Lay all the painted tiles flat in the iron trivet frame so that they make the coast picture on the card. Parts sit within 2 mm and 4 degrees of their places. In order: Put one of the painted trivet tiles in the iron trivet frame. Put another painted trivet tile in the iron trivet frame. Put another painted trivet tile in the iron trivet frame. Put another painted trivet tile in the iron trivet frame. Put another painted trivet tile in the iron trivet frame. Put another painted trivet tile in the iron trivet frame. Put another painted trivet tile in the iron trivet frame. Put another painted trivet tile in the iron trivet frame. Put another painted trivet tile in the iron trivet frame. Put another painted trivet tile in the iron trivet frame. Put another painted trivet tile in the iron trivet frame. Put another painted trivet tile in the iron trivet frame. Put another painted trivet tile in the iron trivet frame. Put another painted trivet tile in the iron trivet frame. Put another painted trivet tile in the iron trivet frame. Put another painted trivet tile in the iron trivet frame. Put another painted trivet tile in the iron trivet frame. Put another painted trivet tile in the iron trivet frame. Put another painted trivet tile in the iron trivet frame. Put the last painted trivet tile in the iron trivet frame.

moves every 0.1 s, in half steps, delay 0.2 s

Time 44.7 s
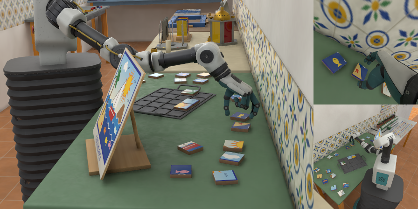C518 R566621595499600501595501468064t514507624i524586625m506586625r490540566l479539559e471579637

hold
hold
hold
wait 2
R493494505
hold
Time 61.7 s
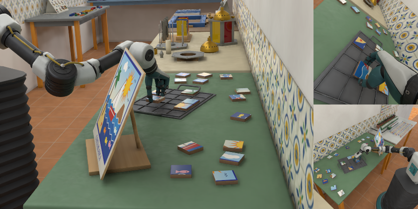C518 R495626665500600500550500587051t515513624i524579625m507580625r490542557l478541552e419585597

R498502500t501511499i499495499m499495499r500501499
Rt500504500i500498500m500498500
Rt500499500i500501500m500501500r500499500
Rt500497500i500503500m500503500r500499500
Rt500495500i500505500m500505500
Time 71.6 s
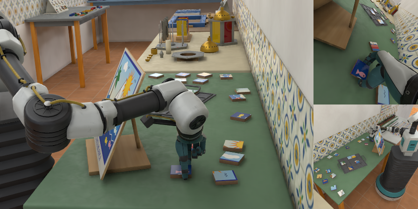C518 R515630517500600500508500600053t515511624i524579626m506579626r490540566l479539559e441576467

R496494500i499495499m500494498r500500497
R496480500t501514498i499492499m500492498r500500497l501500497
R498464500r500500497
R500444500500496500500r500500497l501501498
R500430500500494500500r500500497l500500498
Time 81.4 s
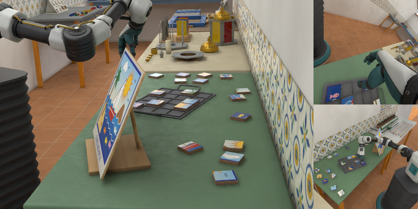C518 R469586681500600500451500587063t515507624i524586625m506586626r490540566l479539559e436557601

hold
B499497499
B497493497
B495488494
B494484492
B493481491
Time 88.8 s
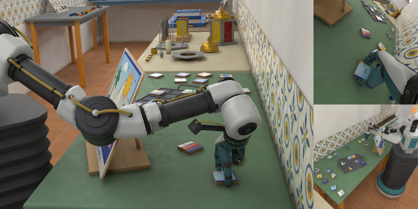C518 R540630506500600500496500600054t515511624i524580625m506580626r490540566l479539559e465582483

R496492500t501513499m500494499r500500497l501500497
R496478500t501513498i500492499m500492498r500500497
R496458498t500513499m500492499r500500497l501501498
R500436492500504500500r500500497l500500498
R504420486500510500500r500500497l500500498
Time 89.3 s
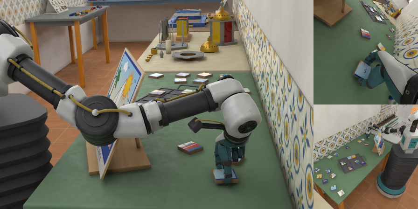C518 R540628506500600500496500600051t515514624i524580625m506580625r490540562l479540556e465581483

R505412478500514500500
R503410474500516500500r500501498l500501498
R501412474500518500500
R499412474500520500500
R497414474500520500500t501514498r500501498l500501499
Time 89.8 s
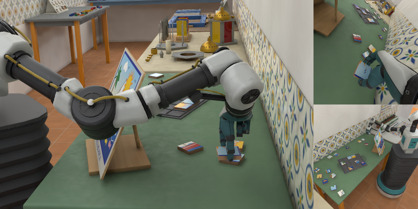C518 R541609501500600500506500600051t515513625i524579625m506580625r490540558l479541553e465574476

R497412472500520500500
R495414474500520500500
R493416474500520500500r499502499
R491432480500516500500
R494454486500512500500
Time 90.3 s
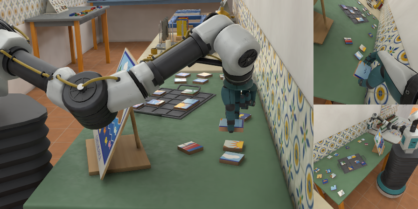C518 R542588494500600500523500597051t515513624i524579625m506580625r490541556l478542551e464565468

R496476494
hold
hold
hold
B500502500
B502506500
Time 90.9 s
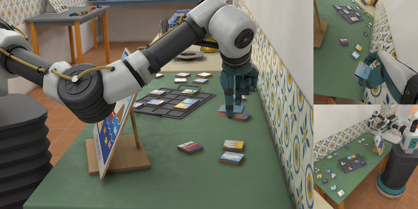C518 R542580491500600500530500595051t515513624i524579625m506580625r490543556l478542551e463560465

B504514500
R494494504 B507522500
B509530500
B511537500
B512544500
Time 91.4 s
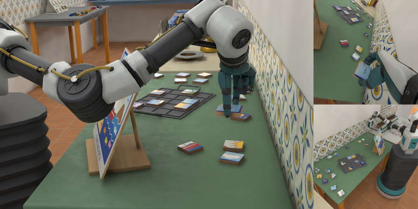C518 R540581496500600500530500595051t515513624i524579625m506580625r490543556l478542551e461560470

B514550500
B516555500
B518560500
B519565500
B520568500
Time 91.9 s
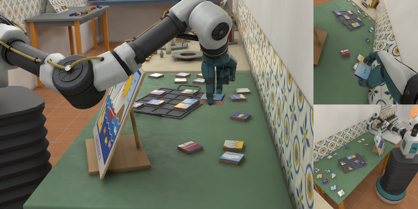C518 R533580519500600500530500595051t515513624i524579625m506580625r490543556l478542551e454560492

B521571500
B521573500
B521573501
Rt502514499 B521573501
B521572500
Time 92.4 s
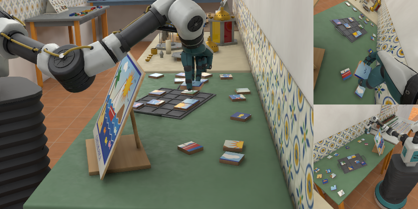C518 R522580554500600500530500595051t515513624i524579625m506580625r490543556l478542551e443560527

B521571500
B520568500
B519566500
B518561500
B516556500
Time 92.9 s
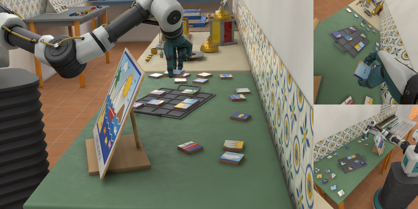C518 R511580590500600500530500595051t516513625i524579625m506579625r490543556l478542551e432560564

B515550500
B513545500
B511538500
B509531500
B507523500
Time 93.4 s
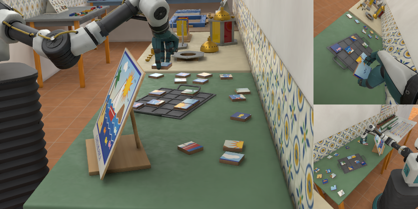C518 R502580618500600500530500595051t516513625i524579625m506579625r490543556l478542551e423560591

B505516500
hold
hold
Rt500514498i499494500m500494499
hold
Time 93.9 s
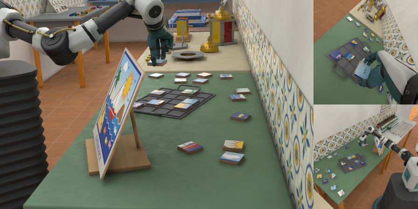C518 R498580629500600500530500595051t516513625i524579625m506579625r490543556l478542551e420560602

hold
R502512512500502500500
R512532516502504498500
R523556521504506498500
R531570527506508498500
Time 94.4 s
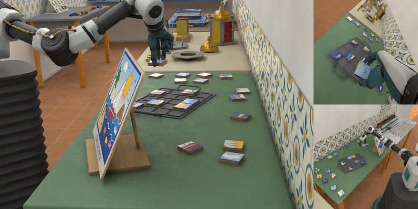C518 R499581629500600500530500595051t516514624i524580626m506580626r490543556l478542551e420560603

R533578531508510498500
R533580533508512496500
R529578523506514496500
R524580513508514496500
R520582501508514494500
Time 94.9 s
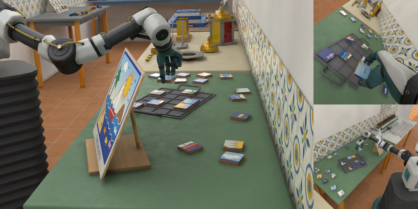C518 R507599636501600506537494593051t516514624i524580626m506580626r490543556l478542551e422570610

R514578492506514494500
R508562488504512496500
R504540490502508498500
R500518496
R496502500500502498500
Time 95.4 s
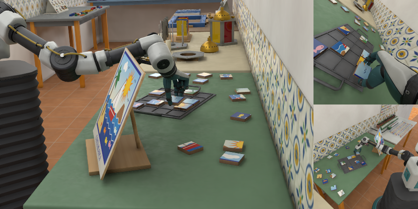C518 R513620637505599511548488587051t516514624i524580626m506580626r490543556l478542551e421577614

hold
hold
Rt499513498i500493499
R496496500
R496498500
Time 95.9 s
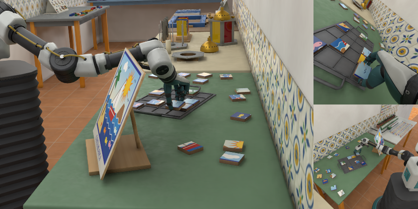C518 R513622636506599511549487586051t516514624i524580626m506580626r490543556l478542551e421578614

R496508500
R496518500500498500500
R496518500
R496512500
R496506500t502514499m499493499
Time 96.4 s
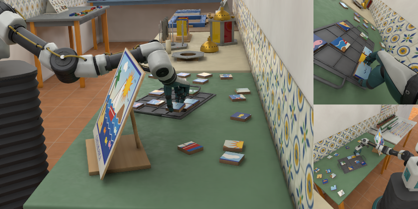C518 R513625636506599511549487586051t514513624i524579625m506580626r490543556l478542551e421578615

Rt501511499i500496500m499495499
Rt500504500i500498500m500498500
Rt499499500i500501500m501501500
Rt499497500i500503500m501503500
Rt499495500i500505500m500505500
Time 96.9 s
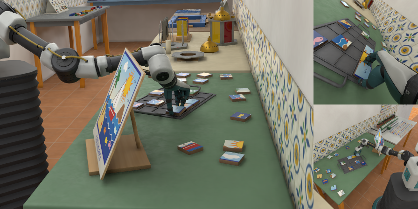C518 R513627636506599511548487587052t515513624i524580626m506580626r490543556l478542551e422578616

Rt500494500i500505500m500506500r500498504l501498502
Rt501497500m500507500r500499504l501498503
R496498502r500498507l500498506
R496494502m500501500
R494478504i499500500m500499500r500500503
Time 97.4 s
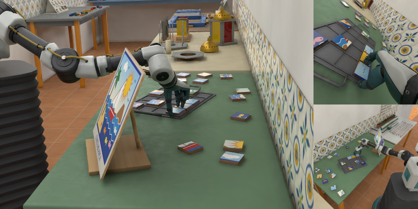C518 R513627635506599511548487587064t514507624i524586626m507587626r490541559l479540553e422578616

R492460506498498500500m500498500r500500502l501500502
R488438510498494500500r500500502
R484424514496490502500
R476416515494488504500r500500501l500500501
R470414511494488504500
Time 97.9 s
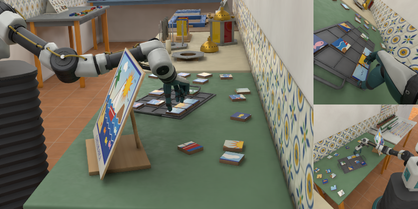C518 R513621637506599511547488587064t515507624i523586625m507587626r490540565l479539559e421577614

R466416501494490502500
R462416493494490502500
R458418489494490504500
R458420489494490504500
R456420489494490502500
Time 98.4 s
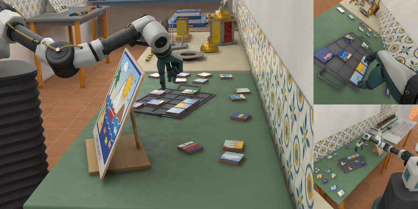C518 R506601638503600506539494592064t515507624i523586625m507586626r490540566l478539560e420570607

R458422489494490502500
R464436491496492502500
R474456495498494502500
R484476498
hold
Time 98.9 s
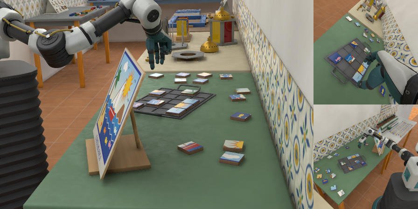C518 R497583635501600500531499595064t515507624i523586625m507586626r490540566l478539560e417559598

hold
hold
hold
B499498501
B497496502
B495494503
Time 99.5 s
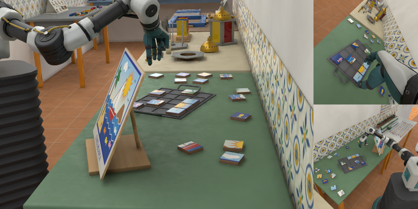C518 R495580634500600500530500596064t515507624i523586625m507586626r490540566l478539560e416558597

B493493504
R496496498 B491491505
B489489506
B488486508
B487484509
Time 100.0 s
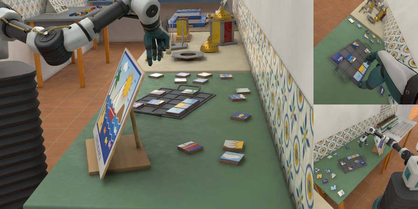C518 R495580632500600500529500596064t515507624i523586625m507586626r490540566l478539560e417558594

B485483510
B483481510
B481479511
B480477512
B479476513
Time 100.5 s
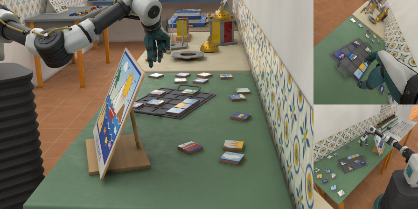C518 R495581627500600500526500597064t515507624i523586625m507586626r490540566l478539560e418558587

B478475514
B476473515
B475472516
B474470516
B473469517
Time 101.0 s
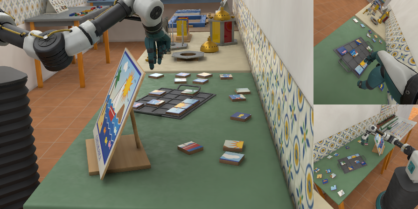C518 R496580618500600500521500598064t515507624i523586625m507586626r490540566l478539560e421558575

B472468517
B471467518
B469465519
B469465519
B469464520
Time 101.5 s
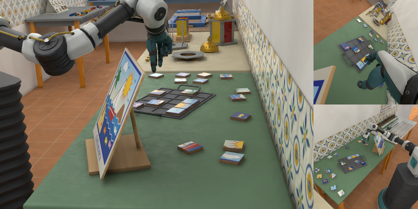C518 R497580608500600500515500599064t515507624i523586625m507586626r490540566l478539560e425558560

B468463520
B468463520
B467462520
B467462521
B466461521
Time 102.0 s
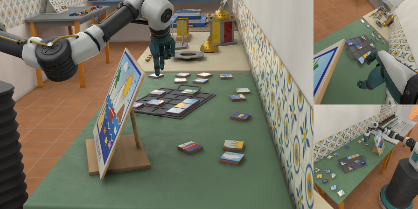C518 R500580596500600500508500600064t515507624i523586625m507586626r490540566l478539560e431558543

B466461521
B466461521
B467461522
B467461521
B467462521
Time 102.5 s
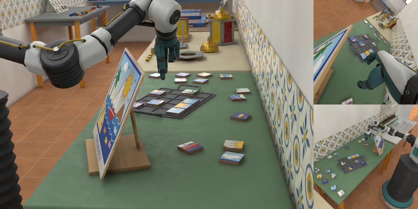C518 R503580583500600500501500600064t515507624i523586625m507586626r490540566l478539560e439558525

B466462521
B467463520
B468463520
B469464520
B469464520
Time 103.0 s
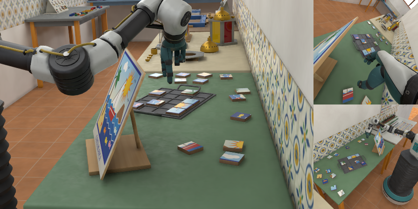C518 R507580571500600500493500600064t515507624i523586625m507586626r490540566l478539560e447558508

B469465519
B470466518
B472467518
B473468518
B474470516
